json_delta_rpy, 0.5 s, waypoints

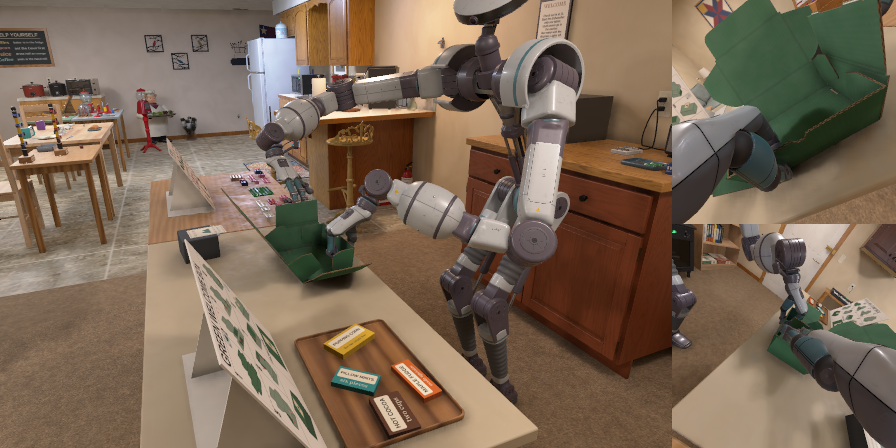R 722 -250 115, 1 0 -100, -6 100 0, 36, tips 73 128 92, 38 177 119, 7 190 125. L 658 72 22, 2 0 -100, -100 -7 -2, 0, tips 19 -45 153, 26 -62 153, 6 -63 152. Base. Camera 1126 1207 586, -35 -87 -35, -93 38 -2

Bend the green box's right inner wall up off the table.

{"right": {"position": {"x": 1.1, "y": 0.3, "z": -0.9}, "rotation": {"roll": -0.2, "pitch": 0.1, "yaw": -0.4}, "grip": 0.78, "thumb": {"thumb_x": -11.3, "thumb_y": -114.1, "thumb_z": 61.8}, "index": {"index_x": -7.5, "index_y": -44.5, "index_z": 32.5}, "middle": {"middle_x": -1.4, "middle_y": -49.4, "middle_z": 28.2}}, "left": {"position": {"x": -1.2, "y": 1.1, "z": -9.8}, "rotation": {"roll": 0.2, "pitch": 1.0, "yaw": 0.3}, "thumb": {"thumb_x": 6.0, "thumb_y": -30.0, "thumb_z": -11.9}, "index": {"index_x": 2.6, "index_y": 15.7, "index_z": -6.7}, "middle": {"middle_x": 0.3, "middle_y": 4.5, "middle_z": -2.1}}}
